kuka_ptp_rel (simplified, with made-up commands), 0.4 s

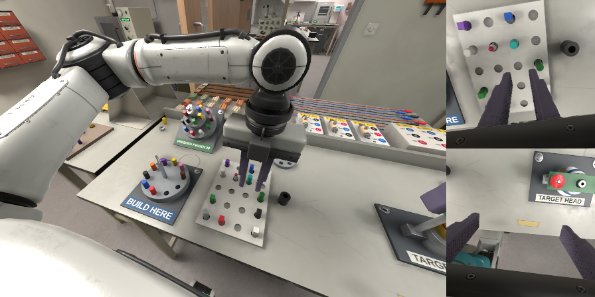R joints 128 59 -89 114 -57 111 -118, 334 -262 203, 0 0 -100, 0 -100 0, 128. L joints 104 22 -85 109 106 -96 92, 362 43 79, 0 1 -100, 5 -100 -1, 27. Torso joints 308. Base. Head 21 43. Camera 147 30 382, 68 27 -68, 36 -93 0

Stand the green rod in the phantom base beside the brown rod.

L: PTP_REL {A1 -1.20, A2 -5.35, A3 -1.15, A4 -3.81, A5 -1.86, A6 1.34, A7 1.15}
